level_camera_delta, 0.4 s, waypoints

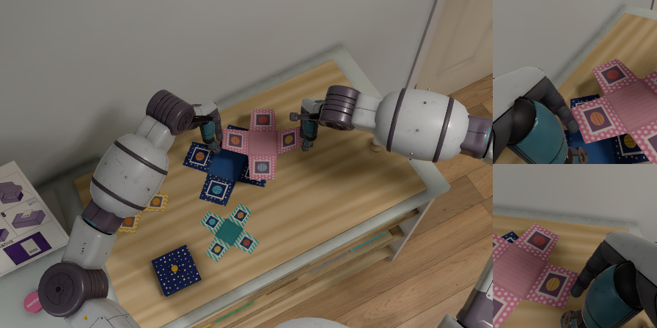R 55 1177 645, -20 95 -25, -4 25 97, 11, tips 22 36 154, 23 80 154, 9 54 93. L -183 1178 650, 20 94 -27, -6 -26 -96, 12, tips 22 -36 153, 23 -81 155, 8 -54 93. Base. Camera 1342, -8 90 44, 100 9 0

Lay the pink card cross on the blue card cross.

R411503464500528501500t500500500i500501500m500500501 L420503520500528499499t500500500i500501499m500501499 B500500500
